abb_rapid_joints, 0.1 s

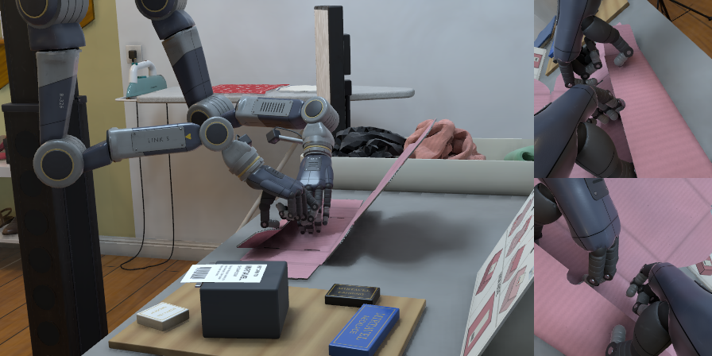R joints 3 1 -28 91 -12 -51 19, 466 -53 791, 10 3 -99, 98 17 10, 26, tips 16 19 106, 16 76 108, 6 43 74, -10 40 66, -21 39 60. L joints 11 23 -26 68 45 -77 -75, 469 53 777, 2 0 -100, -12 99 -1, 69, tips 12 -5 124, 20 -89 125, 4 -88 125, -13 -90 121, -27 -90 109. Torso joints 631. Base. Camera 955 -1437 1225, -35 91 -22, 94 35 -4
T_ROB_R: MoveAbsJ [3.5,1.2,-28.3,91.4,-11.6,-51.2,19.0], vmax, fine, tool0;
T_ROB_R: g_MoveTo 25.7;
T_ROB_R: Set_thumb [16.2,19.0,105.6];
T_ROB_R: Set_index [16.1,76.0,107.5];
T_ROB_R: Set_middle [6.2,43.4,74.3];
T_ROB_R: Set_ring [-10.0,39.8,65.8];
T_ROB_R: Set_little [-21.1,39.4,59.6];
T_ROB_L: MoveAbsJ [11.0,22.8,-25.6,68.1,45.2,-76.5,-75.2], vmax, fine, tool0;
T_ROB_L: g_MoveTo 68.7;
T_ROB_L: Set_thumb [12.4,-5.0,124.1];
T_ROB_L: Set_index [19.9,-89.1,125.4];
T_ROB_L: Set_middle [3.8,-88.3,124.9];
T_ROB_L: Set_ring [-12.9,-89.5,121.4];
T_ROB_L: Set_little [-27.2,-89.7,109.0];
Set_torso [631.4];
Set_base [0.0,0.0,0.0];

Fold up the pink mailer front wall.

T_ROB_R: MoveAbsJ [3.5,1.4,-28.2,91.0,-11.5,-51.5,18.8], vmax, fine, tool0;
T_ROB_R: g_MoveTo 24.3;
T_ROB_R: Set_thumb [15.9,19.9,104.7];
T_ROB_R: Set_index [16.7,76.1,107.4];
T_ROB_R: Set_middle [6.3,43.4,74.7];
T_ROB_R: Set_little [-21.3,39.1,58.9];
T_ROB_L: MoveAbsJ [10.8,22.6,-25.7,66.9,45.2,-76.3,-75.7], vmax, fine, tool0;
T_ROB_L: g_MoveTo 67.4;
T_ROB_L: Set_thumb [15.0,-6.4,124.2];
T_ROB_L: Set_index [20.9,-88.2,125.4];
T_ROB_L: Set_middle [4.4,-88.6,125.5];
T_ROB_L: Set_ring [-12.9,-89.7,121.4];
T_ROB_L: Set_little [-27.6,-91.8,108.0];
Set_torso [629.9];
Set_base [0.1,0.1,0.0];
